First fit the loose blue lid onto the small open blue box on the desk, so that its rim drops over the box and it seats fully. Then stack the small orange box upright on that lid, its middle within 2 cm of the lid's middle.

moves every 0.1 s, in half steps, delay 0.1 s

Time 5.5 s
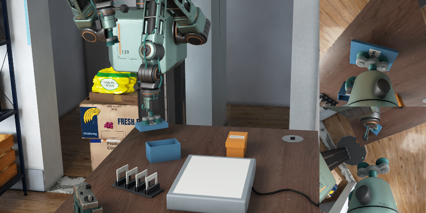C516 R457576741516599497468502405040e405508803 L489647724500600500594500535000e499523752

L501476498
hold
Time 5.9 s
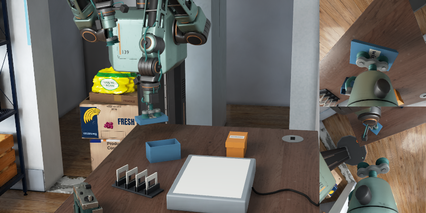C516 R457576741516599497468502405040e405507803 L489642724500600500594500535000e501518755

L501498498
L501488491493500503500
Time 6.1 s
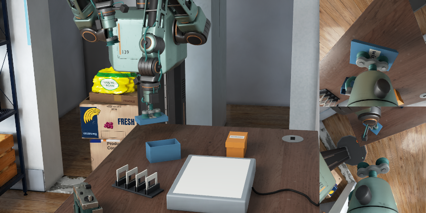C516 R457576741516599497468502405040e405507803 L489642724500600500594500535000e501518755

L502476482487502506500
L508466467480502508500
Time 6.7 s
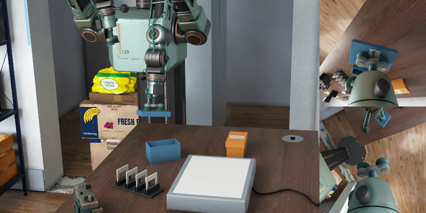C516 R457576741516599497468502405040e405507803 L492632709491597479594516531000e506513757

L520480395491504499500
L523490395498502496500
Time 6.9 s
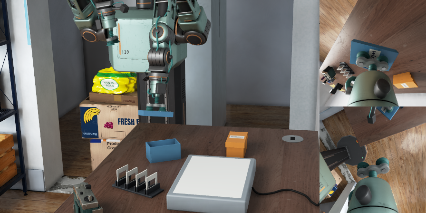C516 R457576741516599497468502405040e405507803 L494629697490596474594518529000e509514755

L523498395502502494500
L521508401506502494500
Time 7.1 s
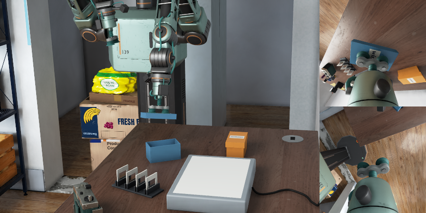C516 R457576741516599497467502405040e405507803 L497629685492596474595516528000e511517750

L518518409509502494500
L515528431510502492500
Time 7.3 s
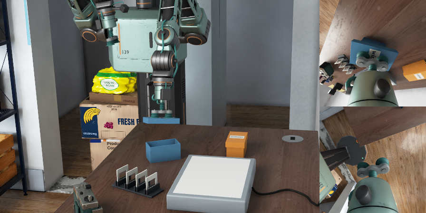C516 R457576741516599497467502405040e405507803 L499630674494597477595513528000e513523745

L511532455509502494500
L503526478506502499500
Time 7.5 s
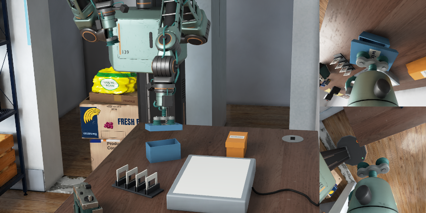C516 R457576741516599497467502405040e405507803 L501633667496598482596509527000e514530739

L500516493503500499500
L500508500
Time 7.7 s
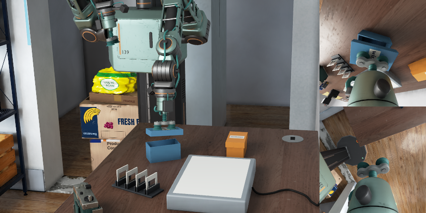C516 R457576741516599497467502405040e405507803 L501636666496599484596508527000e514535736

L500504500
hold
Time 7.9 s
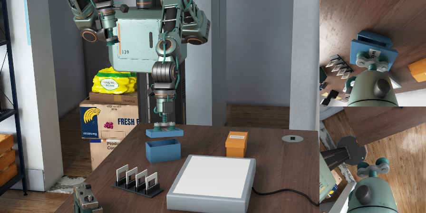C516 R457576741516599497468502405040e405507803 L501636666497599484596507527000e514536736

hold
hold
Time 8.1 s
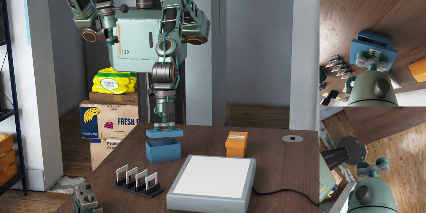C516 R457576741516599497467502405040e405507803 L501637665497599484596507527000e514536736

L499502502
L499506504502500501500
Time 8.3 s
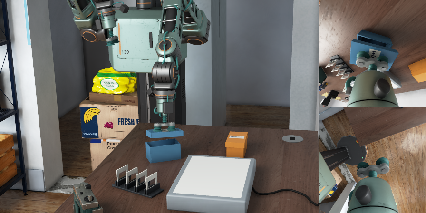C516 R457576741516599497468502405040e405507803 L501637666497599484596508527000e514536736

L499508504
L499510504
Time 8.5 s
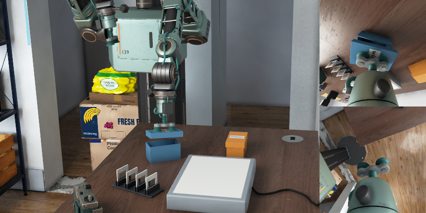C516 R457576741516599497468502405040e405507803 L501637666497599484596508527000e514536736

L498510506
L498510506
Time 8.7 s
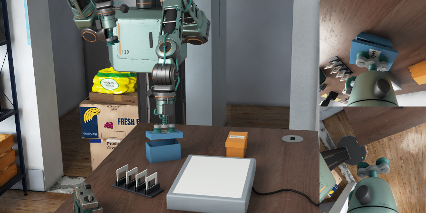C516 R457576741516599497468502405040e405507803 L501638667496599484596508527000e514537736

L498510506
L498510506
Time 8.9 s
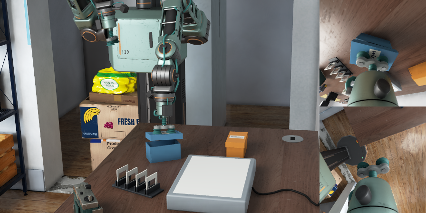C516 R457576741516599497468502405040e405507803 L500640667497599484596508527000e514537735

L498510503
L500510500
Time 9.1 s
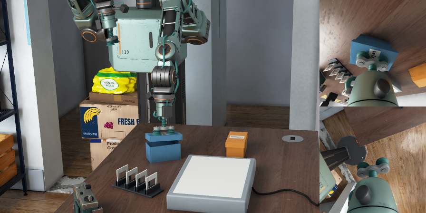C516 R457576741516599497468502405040e405507803 L500641668496599484596508527000e514537735

L498508496
L496504492
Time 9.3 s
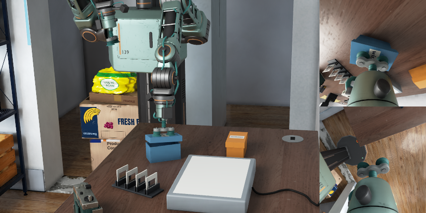C516 R457576741516599497468502405040e405507803 L500642668497599484596508527000e513538735

L497502491
L496504492
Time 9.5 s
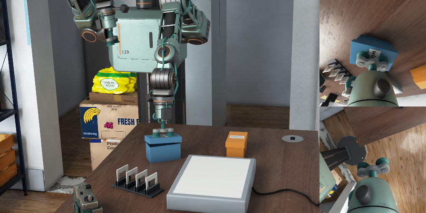C516 R457576741516599497468502405040e405507803 L500642667497599484596508527000e513539735

L496508495
L498510496
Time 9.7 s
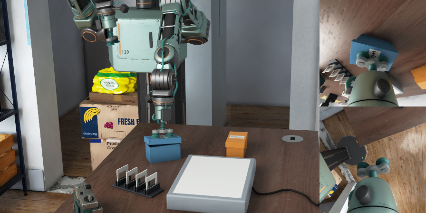C516 R457576741516599497468502405040e405507803 L499643666497599484596508527000e513540734

L499510497504500501500
L499510497513500499500
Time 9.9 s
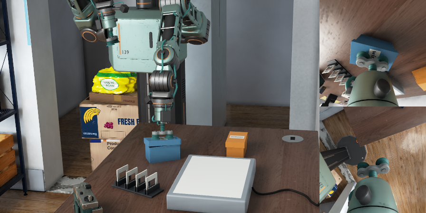C516 R457576741516599497468502405040e405507803 L499644666497599485596508527000e513541734

L499512497518500495500
L499512497519502496500
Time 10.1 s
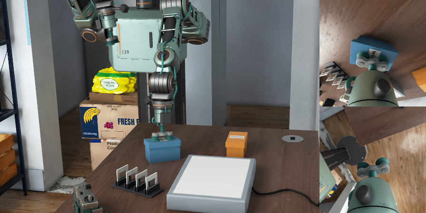C516 R457576741516599497467502405040e405507803 L499645666497600491596505528000e514543733

L499510497517502497500
L501510498508500498500
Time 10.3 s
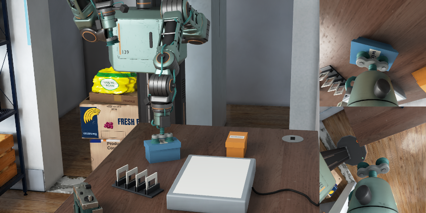C516 R457576741516599497467502405040e405507803 L499646665499600498596501527000e514547731

L502512501
L502514501
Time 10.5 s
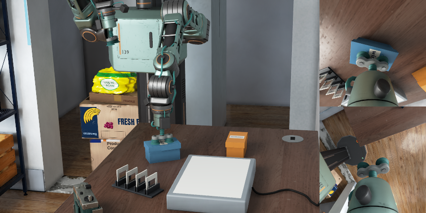C516 R457576741516599497467502405040e405507803 L499647665499600500596501527000e514549730

L500520500
L499502497500500500500
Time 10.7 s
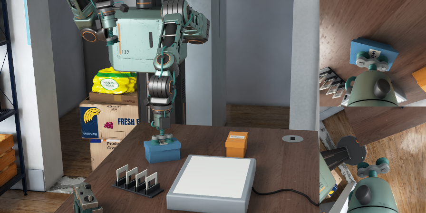C516 R457576741516599497468502405040e405507803 L499647665499600500596501527000e514550730

L501502498
hold
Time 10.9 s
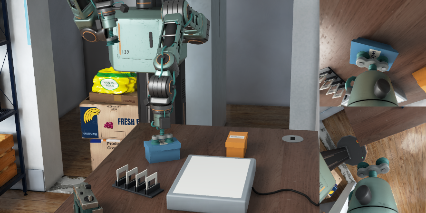C516 R457576741516599497468502405040e405508803 L499647665499600500596501527000e515550730

hold
hold
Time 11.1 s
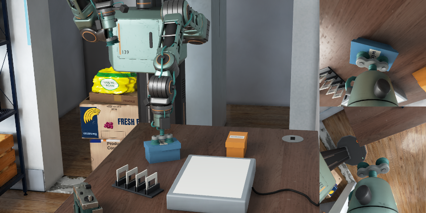C516 R457576741516599497467502405040e405508803 L499647665499600500596501527000e515550730

hold
L500496500501500498500
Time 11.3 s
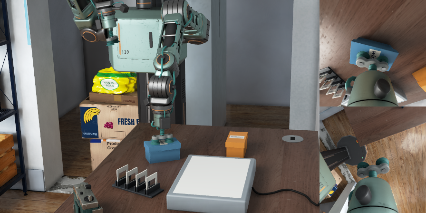C516 R457576741516599497467502405040e405507803 L499647665499600500596501527000e515550730

L500490500
L500490500
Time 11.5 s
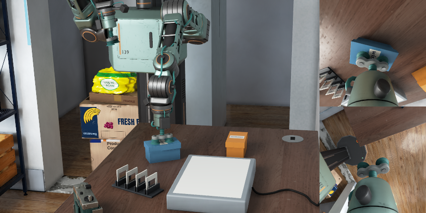C516 R457576741516599497468502405040e405507803 L499646665500600500596500527000e514549730

hold
hold
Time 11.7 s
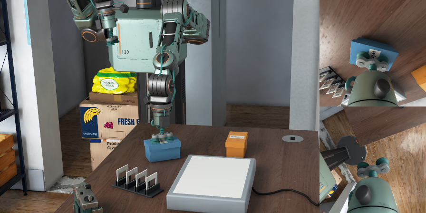C516 R457576741516599497468502405040e405507803 L499645665500600500596500527000e514549730

hold
L500506500
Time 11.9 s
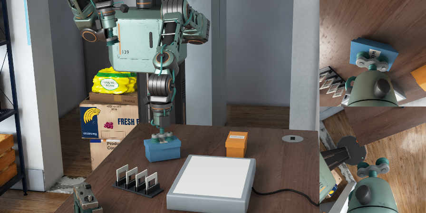C516 R457576741516599497468502405040e405507803 L499645665500600500596500527000e514549730

L500510500
L500508500
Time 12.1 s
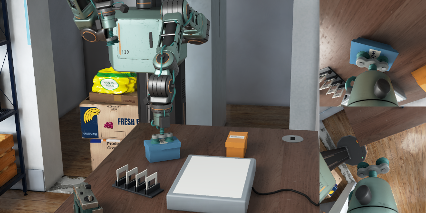C516 R457576741516599497468502405040e405507803 L499646665500600500596500527000e514549730

L500506500500500500530
hold
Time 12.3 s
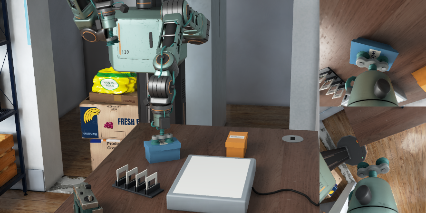C516 R457576741516599497468502405040e405507803 L499647665500600500596500527000e514550730

hold
hold
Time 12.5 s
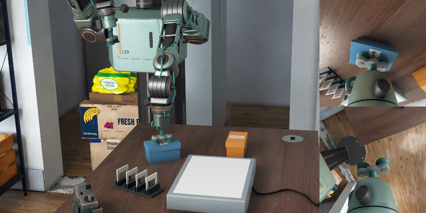C516 R457576741516599497468502405040e405507803 L499647665500600500596500527040e514550730

hold
hold
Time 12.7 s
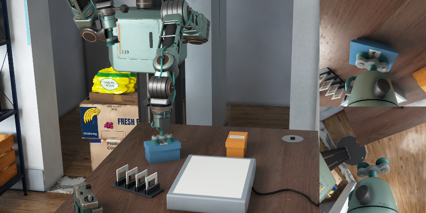C516 R457576741516599497468502405040e405507803 L499647665500600500596500527040e514550730

L506484502500496500500
L515468503497494501500
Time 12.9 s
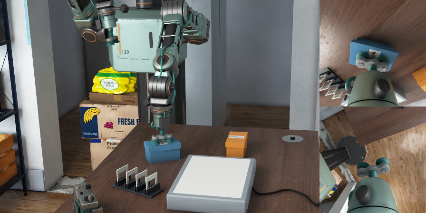C516 R457576741516599497467502405040e405507803 L499646665500600500596500528040e515549730

L530456508491486499500
L549454513487478498500
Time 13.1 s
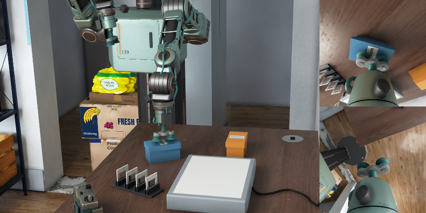C516 R457576741516599497467502405040e405507803 L501643665500600498595501531040e515546731

L565456517486472500500
L577462518483468501500
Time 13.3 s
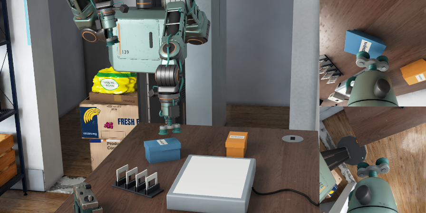C516 R457576741516599497468502405040e405507803 L507638667501600493592502540040e517539733

L583470520483468501500
L588474520483468501500
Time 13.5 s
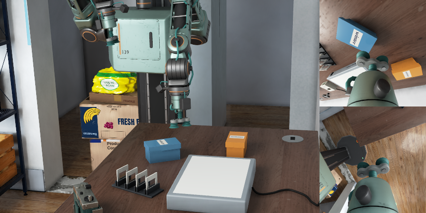C516 R457576741516599497468502405040e405507803 L516634669502599486586506551040e521532736

L589480521482468502500
L588484523481470504500
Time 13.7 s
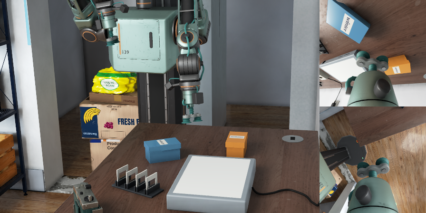C516 R457576741516599497468502405040e405507803 L526631672503598479579510561040e526526739

L589488521482470505500
L589490521481470507500
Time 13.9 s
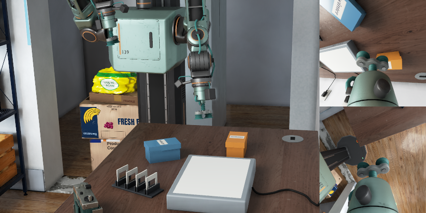C516 R457576741516599497468502405040e405507803 L536630674504596473571517568040e532522741

L585494521481470507500e549480516
L579498522484472506500
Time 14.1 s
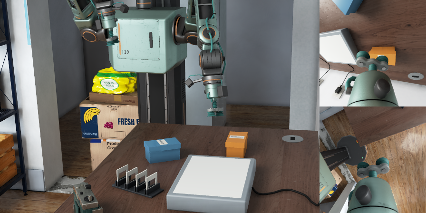C516 R457576741516599497468502405040e405507803 L548629677505593465559525576040e541518744

L564502516487478506500
L547506512489484505500
